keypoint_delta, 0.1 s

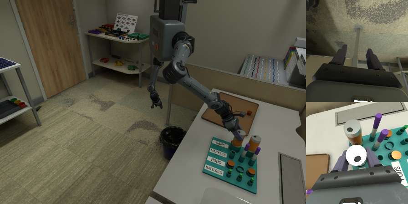R 548 735 780, 62 70 -34, -48 0 -88, 53. L 116 1141 1624, 32 87 39, -77 0 63, 60. Base. Camera 1581, 2 56 83, 100 -4 0

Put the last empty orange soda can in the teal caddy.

R500500500505501510493501489 L500500500 B500500500
